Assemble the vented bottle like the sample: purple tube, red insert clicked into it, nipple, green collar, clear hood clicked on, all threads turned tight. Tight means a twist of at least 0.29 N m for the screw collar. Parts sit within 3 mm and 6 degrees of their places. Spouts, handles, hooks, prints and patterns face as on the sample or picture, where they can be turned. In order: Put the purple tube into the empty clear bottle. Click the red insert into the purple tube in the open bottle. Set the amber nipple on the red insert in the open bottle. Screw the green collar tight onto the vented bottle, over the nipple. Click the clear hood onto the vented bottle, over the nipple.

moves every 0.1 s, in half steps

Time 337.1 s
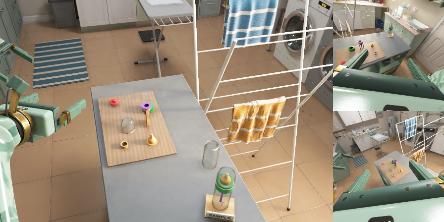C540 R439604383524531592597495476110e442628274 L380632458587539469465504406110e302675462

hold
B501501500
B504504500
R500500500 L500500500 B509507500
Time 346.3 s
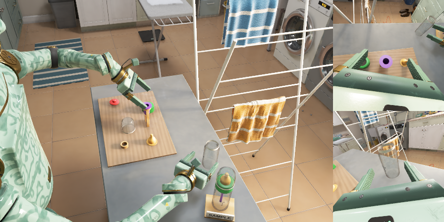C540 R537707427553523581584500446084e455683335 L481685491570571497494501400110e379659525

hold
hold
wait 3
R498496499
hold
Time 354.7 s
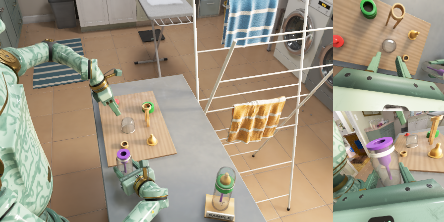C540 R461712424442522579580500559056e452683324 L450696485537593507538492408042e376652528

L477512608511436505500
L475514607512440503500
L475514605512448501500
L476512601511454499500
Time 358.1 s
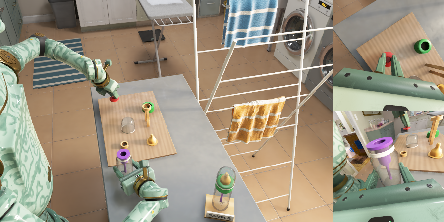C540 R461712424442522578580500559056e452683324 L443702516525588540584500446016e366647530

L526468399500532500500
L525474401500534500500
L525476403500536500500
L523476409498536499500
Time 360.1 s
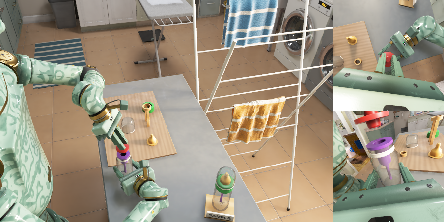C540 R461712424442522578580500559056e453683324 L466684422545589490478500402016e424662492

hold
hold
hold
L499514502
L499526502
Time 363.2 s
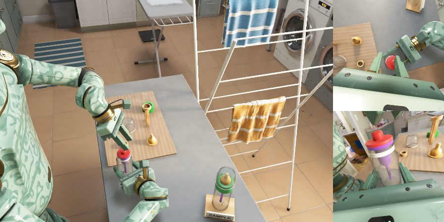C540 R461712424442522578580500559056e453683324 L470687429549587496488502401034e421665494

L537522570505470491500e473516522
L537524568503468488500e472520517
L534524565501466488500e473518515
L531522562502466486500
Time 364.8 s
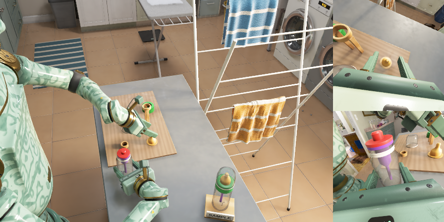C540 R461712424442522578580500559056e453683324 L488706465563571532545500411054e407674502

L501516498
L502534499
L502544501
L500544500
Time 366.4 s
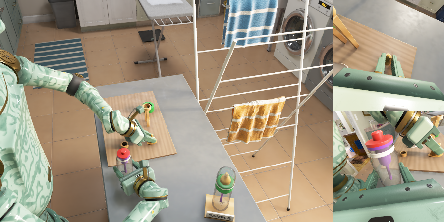C540 R461712424442522578580500559056e453683324 L488717464563571532545500411018e405677501

hold
hold
hold
L500498500500500500497
hold
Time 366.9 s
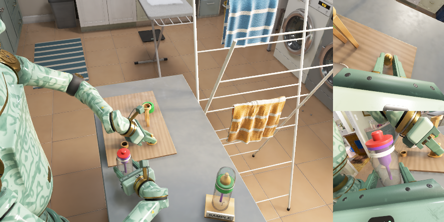C540 R461712424442522578580500559056e453683324 L488717465563571532545500411023e405677501

L500498500500500500496
L500500500
hold
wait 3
L499470498500508500500
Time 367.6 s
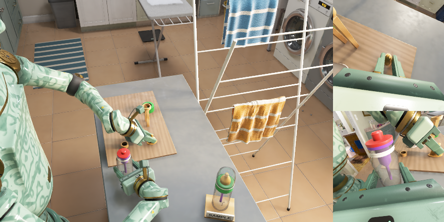C540 R461712424442522578580500559056e453683324 L488716464563571532544500410020e405677501

L496438491500518500500
L488422474500528500500
L479416455500538500500
L471422438500548500500
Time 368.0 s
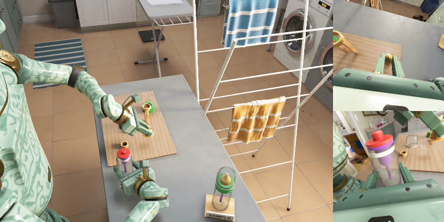C540 R461712424442522578580500559056e453683324 L485699457569571515521500402020e406670506

L464436426499554502500
L460446420499558502500
L458448420500558500500
L454448417500556500500
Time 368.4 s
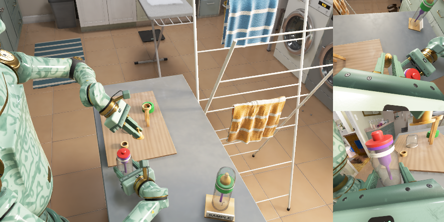C540 R461712424442522578580500559056e453683324 L476687440569571486479501402020e407663511

L453448414498554499500
L455454421498544499500
L460468433499534502500
L473496453499524502500
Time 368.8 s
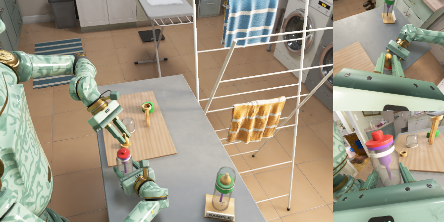C540 R461712424442522578580500559056e453683324 L467678424561571465450500413020e412658509

L486520475498516499500
L492520490498508499500
hold
hold
hold
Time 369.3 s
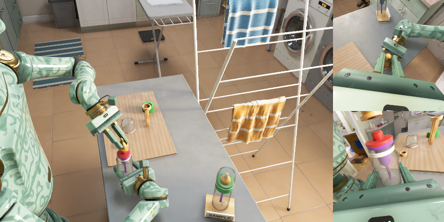C540 R461712424442522578580500559056e453683324 L466682421559571462446500416020e411661509

hold
L500508500
L502516501
L502516501
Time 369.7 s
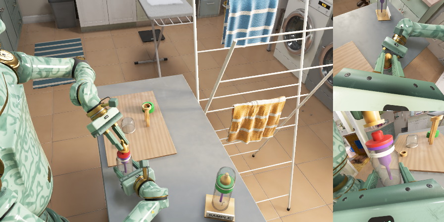C540 R461712424442522578580500559056e453683324 L466684421559571462446500416020e410662508

L500512500500502500510
L500510500
L500510500
L498510499
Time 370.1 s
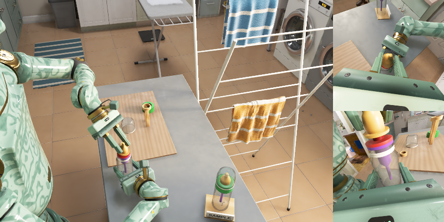C540 R461712424442522578580500559056e453683324 L466687421559571461445500416030e409663508

L498508499
L500506500
L500504500500500500520
hold
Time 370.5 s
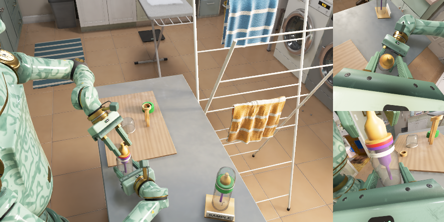C540 R461712424442522578580500559056e453683324 L466688421559571461445500416050e409664508

hold
hold
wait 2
L499470504498492508500
L499440510494484515500
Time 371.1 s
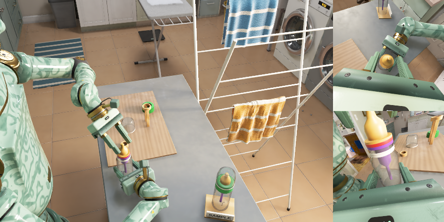C540 R461712424442522578580500559056e453683324 L466683422558573463449496414050e410662508

L504430530490480520500
L509432557487474523500
L515460581486468527500e474454541
L517490598485462531500e457472542
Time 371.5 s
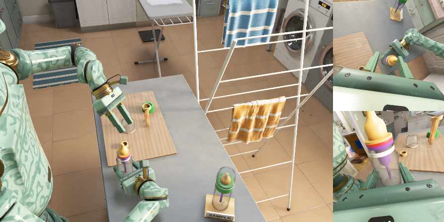C540 R461712424442522578580500559056e453683324 L468672436551579467471479407050e410650515

L517512604487456534500e457478536
L517522604486452536526
L517526604487446538500
L517526604489442539500
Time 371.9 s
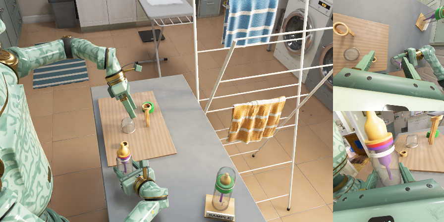C540 R461712424442522578580500559056e453683324 L472677460539589475517466407076e401645522

L516526602490438537500
L515526604492436537500
L515526604497436534500
L516526606499434533500
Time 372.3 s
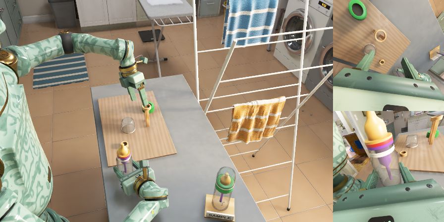C540 R461712424442522578580500559056e453683324 L475683483523596485567473431076e398641524

L515524604502438530500
L516528602503442526500
L515540597505446520500
L515554587508452517500
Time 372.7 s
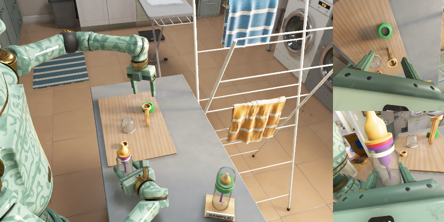C540 R461712424442522578580500559056e453683324 L478691506510599493594489467076e401639523

L510574569508458517500
L507584550509462513500
L503580528508470508500
L501562511507480506500
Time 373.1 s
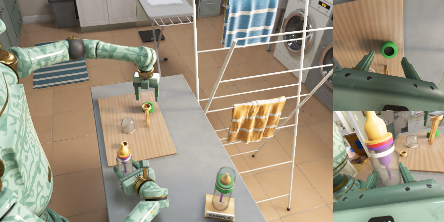C540 R461712424442522578580500559056e453683324 L479708515501600499600499492076e406645519

L499534502503490503500
hold
hold
hold
hold
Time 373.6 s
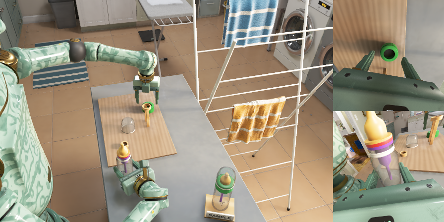C540 R461712424442522578580500559056e453683324 L479710515500600500600500495076e407647518

hold
L502514501
L504530501
L504536501
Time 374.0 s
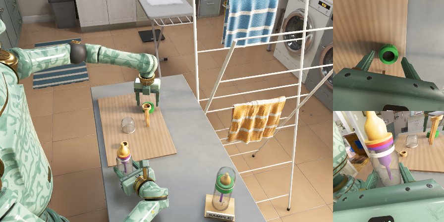C540 R461712424442522578580500559056e453683324 L479715515500600500600500495076e408648517

L500534500
L500526500
L500516500
L500508500
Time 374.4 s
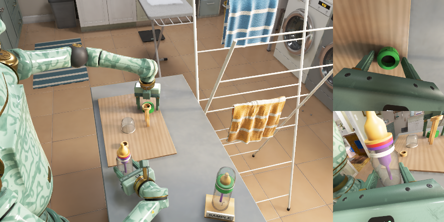C540 R461712424442522578580500559056e453683324 L479720516500600500600500495076e408651515

hold
hold
L498498499502500501473
hold
L500500500500500500500
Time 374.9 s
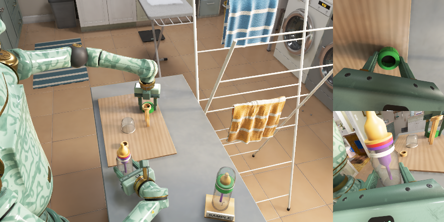C540 R461712424442522578580500559056e453683324 L479720516500600500600500495055e408651515

hold
hold
hold
L501472498500490500490
L499440496500480500500
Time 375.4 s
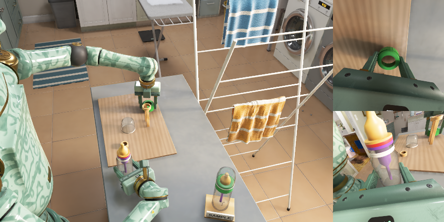C540 R461712424442522578580500559056e453683324 L480715515500600500600500501055e408650516

L497418489500468500500
L497406482500458500500
L494404469498452499500e498444514
L492408454498446501500
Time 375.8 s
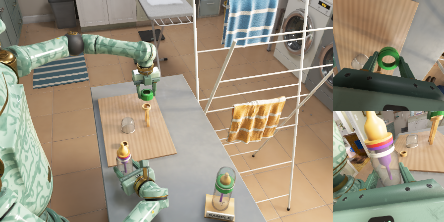C540 R461712424442522578580500559056e453683324 L479695510501600500594499533055e407640519

L489420441499442502500
L489430428499436502500
L485440417498428501500
L483454410498424501500
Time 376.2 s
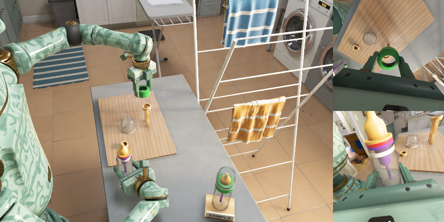C540 R461712424442522578580500559056e453683324 L476681494501600500566499575055e408629519

L481466402498420501500
L482476400500418500500
L483484398500418500500
L483488398498418501500
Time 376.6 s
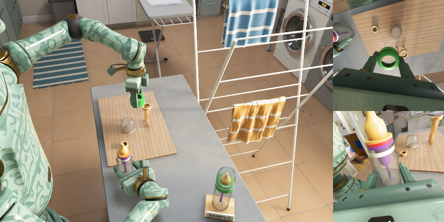C540 R461712424442522578580500559056e453683324 L473676471501600501509499600055e413620515

L482488400498420501500
L481488397498424499500
L483488398498430499500
L482488400498436499500
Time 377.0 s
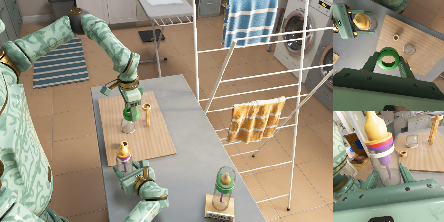C540 R461712424442522578580500559056e453683324 L469674449501600500455500589055e422610505

L483488398500440500500
L482488400500446500500
L482494406498454499500
L485502417498460499500
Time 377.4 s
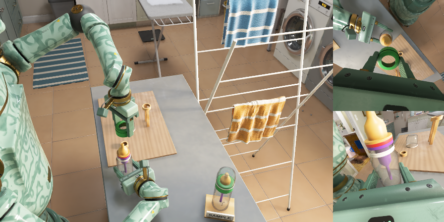C540 R461712424442522578580500559056e453683324 L466672427501600501424500565055e429601489

L490518445498470499500
L495532474498480499500
L496522491498490499500
L498506499
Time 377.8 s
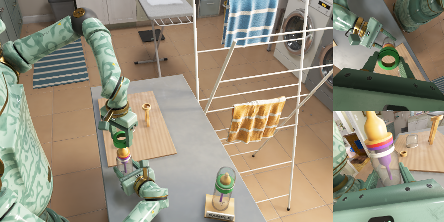C540 R461712424442522578580500559056e453683324 L465677421501600500416501555055e432601482

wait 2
L500500500
hold
L500504500
L499522502
L501542504
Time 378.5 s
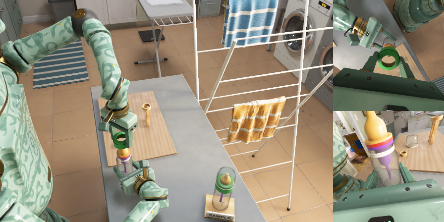C540 R461712424442522578580500559056e452683324 L465679421501600500416501555055e433602483

L501552502
L500552500
L498544499
L498532499500500500500
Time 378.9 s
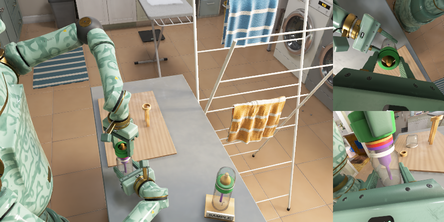C540 R461712424442522578580500559056e452683324 L465690422501600500416501555055e435609482

L499524502
L500522500500506500500
L500514500500538500500
L500506500500572500500
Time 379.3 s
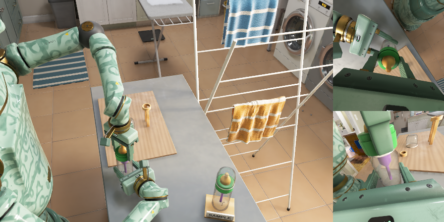C540 R461712424442522579580499559056e453683324 L465694422501600500424501565055e436613482

L502506501500590500500
L502506501500600500500
L502506501500602500500
L502506501500602500500
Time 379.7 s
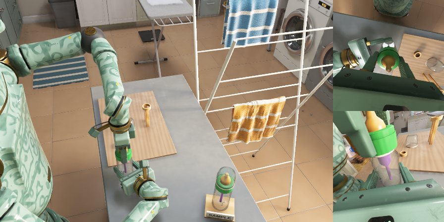C540 R461712424442522579580500559056e453683324 L465694422501600500487500599055e436619485

L502506501500600500500e499542510
L502506501500602500500
L502506501500602500500
L502506501501600498500
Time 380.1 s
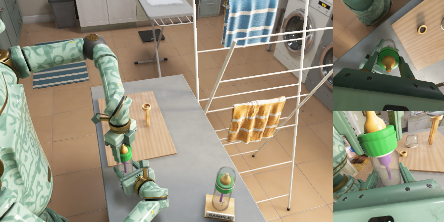C540 R461712424442522579580500559056e453683324 L465694422500600500559500580055e436627487

L502506501501602498500
L502506501502602499500
L502506501502602499500
L502506501501602498500e498540499
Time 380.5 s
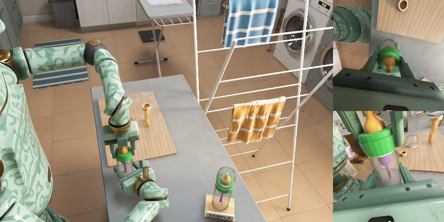C540 R461712424442522579581499559056e452683324 L465695422500600500599500516055e435633488

L502506501501602498500
L502506501501604498500
L502506501501600498500
L502506499501602498500
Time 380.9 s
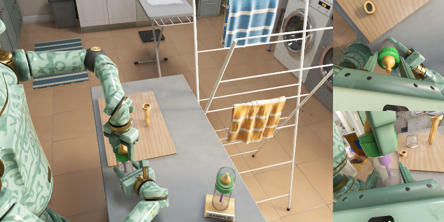C540 R461712424442522579581499559056e453683324 L464695422500600500582500442055e435640488

L500506500501602498500e493540494
L500506500501602498500
L500506500501604498500
L500506500501602498500
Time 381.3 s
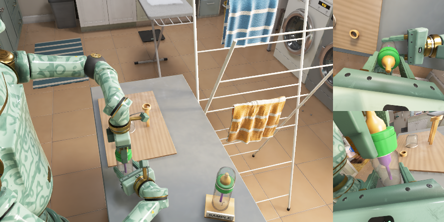C540 R461712424442522579581499559056e452683324 L464695422500600500517500401055e433647487

L500506500501600498500
L500506500501602498500e491542493
L500506500501602498500
L500506500499604498500
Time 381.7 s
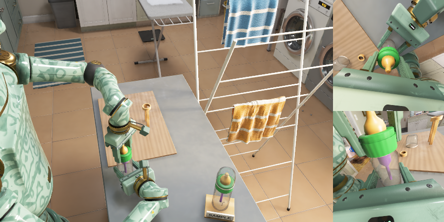C540 R461712424442522579581499559056e453683324 L464695422500600501444501417055e432653485

L500506500499602498500
L500506500501602498500e487540488
L500506500501590498500
L500506500498574499513
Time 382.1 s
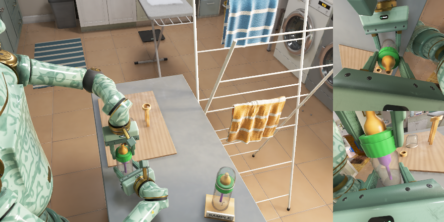C540 R461712424442522579581499559056e452683324 L464695422500600501403501477055e431660483

L500506500498544499500
hold
L500500500501502498500
hold
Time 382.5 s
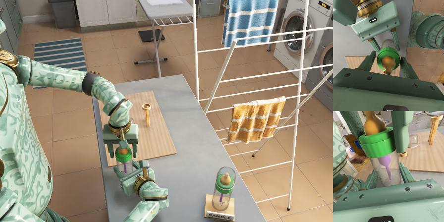C540 R461712424442522579580500559056e452683324 L464696422500600500400500496068e430662482

hold
L500498500500462500500
L500498500500424500500e506480510
L500496500498408499500
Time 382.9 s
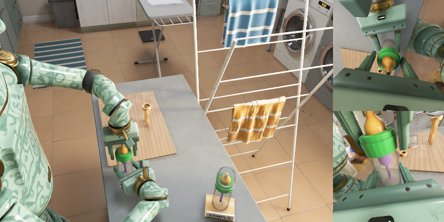C540 R461712424442522579580500559056e453683324 L464696422501600501405501468068e431660483

L500496500498402499500
L500498500500398500500
L500498500500400500500e508472508
L500496500500402500500
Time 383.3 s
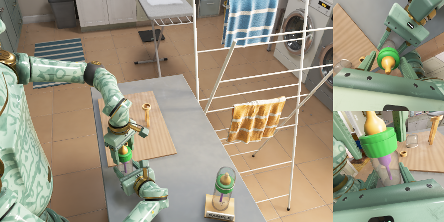C540 R461712424442522579580500559056e453683324 L465696422501600501454501411068e432653485

L498498499498400501500
L498498499498400499500
L500498500500400500500e505472504
L500498500500400500500
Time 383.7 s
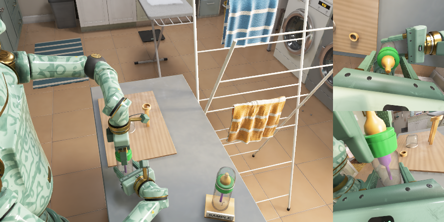C540 R461712424442522579580500559056e453683324 L465695422501600500530500404068e434646487

L500498500500400500500
L500498500500400500500
L500498500498398499500
L498500499498400499500e501478502
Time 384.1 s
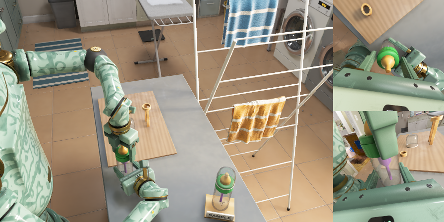C540 R461712424442522579580500559056e453683324 L465695422501600500588499453068e435638488

L498500499499400502500
L500498500499400502500
L500500500500400500500
L500500500500400500500
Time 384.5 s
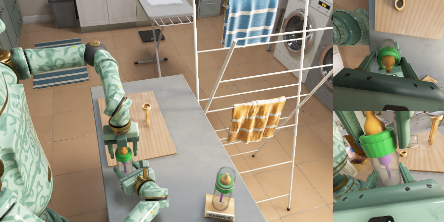C540 R461712424442522579580500559056e452683324 L465695422501600500596499528068e436632487

L500498500500400500500
L499498502500400500500
L499500502500400500500e501476498
L498500499500400500500
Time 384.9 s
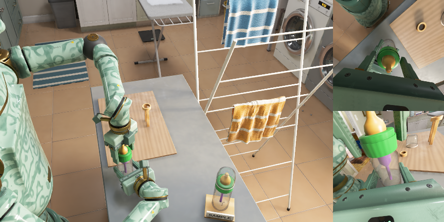C540 R461712424442522579580500559056e452683324 L465695422501600501549499587068e436625486

L498498499498400499500
L498498499498400499500
L500500500500400500500
L500500500500400500500
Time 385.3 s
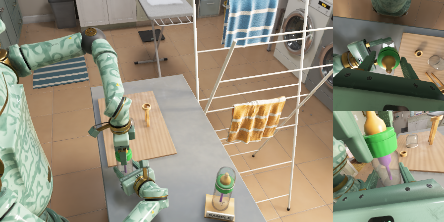C540 R461712424442522579580500559056e452683324 L465695422501600500474500597068e436618484

L500498500500402500500
L498498499500412500500
L500498500500426500500
L500500500500458500500
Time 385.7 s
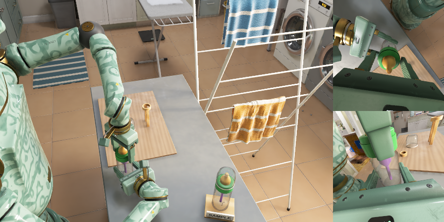C540 R461712424442522579580500559056e452683324 L465695422501600500420500559068e436611481

L498500499500486500500
hold
hold
L499500502500542500478e501524513
